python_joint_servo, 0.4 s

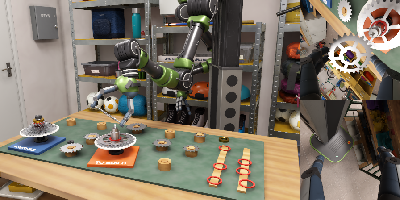R joints 2 -48 121 0 -99 -62, 92 -142 844, -4 56 -82, 63 65 42, 126, tips 0 -75 146, 12 74 147, -12 74 147. L joints 44 24 97 -17 -111 -42, 514 650 1084, 58 34 -74, -80 7 -59, 101, tips 0 60 145, 12 -59 146, -12 -59 146. Torso joints 728. Base. Camera 427 1541 1352, -6 -97 -24, -100 7 -2
right.servo_j([0.037, -0.835, 2.120, -0.004, -1.737, -1.079])
right.gripper.move(0.126)
right.move_thumb(0.000, -0.075, 0.146)
right.move_index(0.012, 0.074, 0.147)
right.move_middle(-0.012, 0.074, 0.147)
left.servo_j([0.765, 0.427, 1.700, -0.297, -1.943, -0.731])
left.gripper.move(0.101)
left.move_thumb(0.000, 0.060, 0.145)
left.move_index(0.012, -0.059, 0.146)
left.move_middle(-0.012, -0.059, 0.146)
torso.move(0.728)
base.move(0.000, 0.000, 0.000)

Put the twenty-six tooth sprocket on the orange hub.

right.servo_j([0.039, -0.835, 2.120, -0.004, -1.736, -1.081])
left.servo_j([0.699, 0.509, 1.580, -0.512, -1.943, -1.268])
left.gripper.move(0.087)
left.move_thumb(0.000, 0.052, 0.146)
left.move_index(0.012, -0.051, 0.147)
left.move_middle(-0.012, -0.055, 0.147)
